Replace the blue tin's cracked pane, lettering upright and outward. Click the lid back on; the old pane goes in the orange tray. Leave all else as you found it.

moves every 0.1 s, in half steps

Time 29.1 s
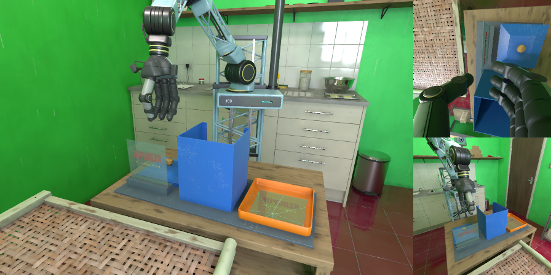C519 R461546445494599485540517590033t500471676i530527678m500527678r470527678e482435559

R447562496537502486500
R462560496532502488500
R476548496524500491500
R489528500513500495500
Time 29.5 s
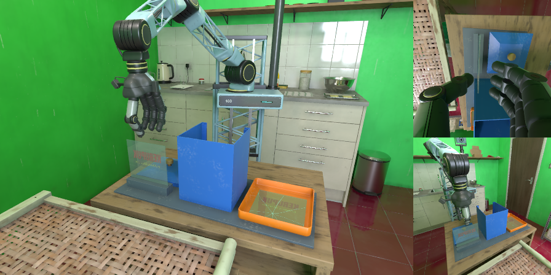C519 R451558445505599510540489591033t500471676i530527678m500527678r470527678e474453545

hold
hold
hold
hold
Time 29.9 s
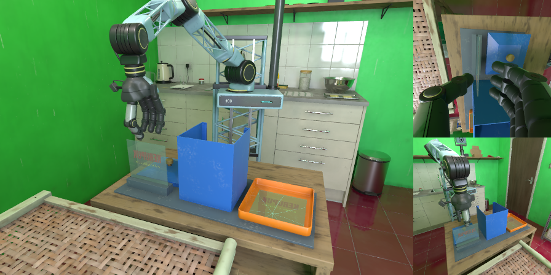C519 R450559445505599512540487591033t500471676i530527678m500527678r470527678e473455543

R496508498t500502500i500499500m500498500r500497500
R496518498t500505500i500496500m500495500r500494500
R495536496
R495546496t500505500i500496500m500495500r500494500
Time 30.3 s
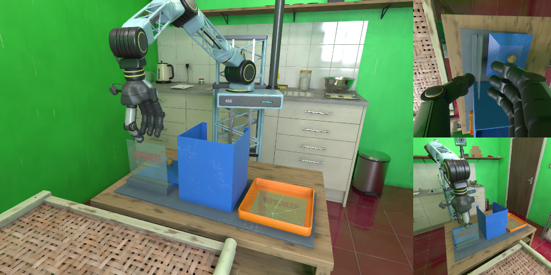C519 R450563444505599512540487591026t500474676i530524678m500524678r470522678e473456542

R495548498t500505500i500496500m500495500r500494500
R496544498t500505500i500496500m500495500r500494500
R498532499t500505500i500496500m500495500r500494500
R500518500t500505500i500496500m500495500r500494500
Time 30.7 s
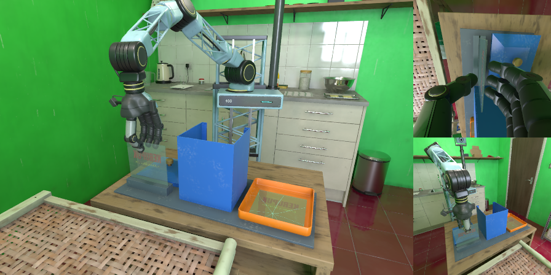C519 R449571444505599512540487591017t500479676i530520678m500519678r470517678e471461540

R500508500t500505500i500496500m500495500r500494500
Rt500505500i500496500m500495500r500494499
Rt500505500i500496500m500495500r500494499
Rt500505500i500496500m500495500r500499500
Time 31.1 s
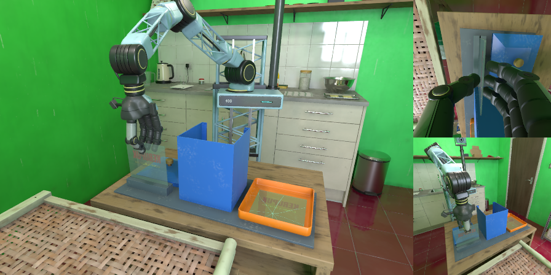C519 R449573444505599512540487591004t500485676i530515678m500512678r470510678e471461540

Rt500505500i500496500m500495500
Rt500499500i500496500m500496500
Rt500499500i500496501m500499500
Ri500496500m500500499
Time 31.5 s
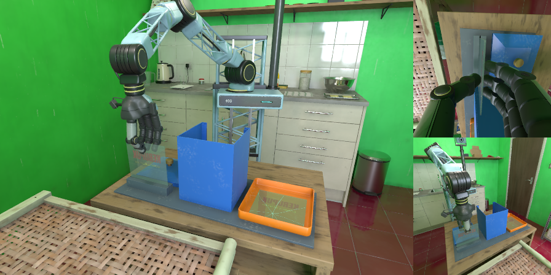C519 R449573444505599512540487591001t500486676i530511678m500510679r470511679e471461540

Rt500506498i500499499m500496498r500497499
Rt500516493i500494496m500490496r500491496
Rt500525487i500489494m500485494r500486494
Rt500527485i500486494m500484493r500485493
Ri500487494m500484493r500485493
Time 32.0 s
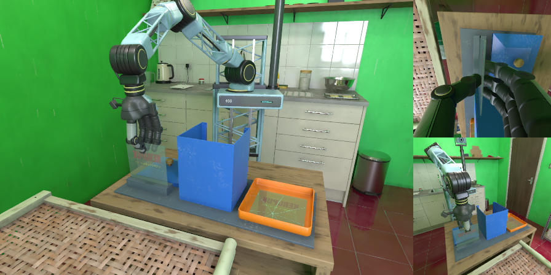C519 R449573444505599512540487591000t500489675i530509677m500509678r470509678e471461540

Rt500525486
hold
R502496501i500488495
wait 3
R500490500
